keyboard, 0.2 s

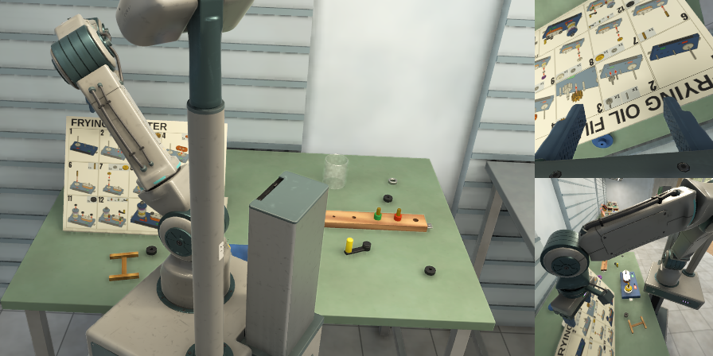R -395 728 1442, 6 99 15, -92 0 38, 74. Base. Camera 1060, 2 54 84, 100 -4 0

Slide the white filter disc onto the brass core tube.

> w1 B 57 -2 -4.4
